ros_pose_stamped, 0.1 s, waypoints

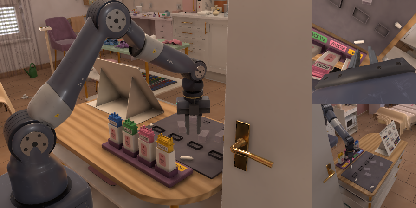R 567 -155 128, 0 0 -100, 65 -76 0, 26. Base. Camera -258 -742 647, 68 63 -38, 66 -75 -5
pose: {position: {x: 0.5666, y: -0.1553, z: 0.1282}, orientation: {x: -0.938, y: -0.348, z: 0.001, w: 0.001}}
gripper: {position: 0.0262}
base: {forward: 0.0000, left: 0.0000, turn_left: 0.000}

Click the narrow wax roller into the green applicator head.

pose: {position: {x: 0.5751, y: -0.1685, z: 0.1159}, orientation: {x: -0.921, y: -0.389, z: 0.000, w: -0.001}}
base: {forward: 0.0006, left: 0.0003, turn_left: 0.000}
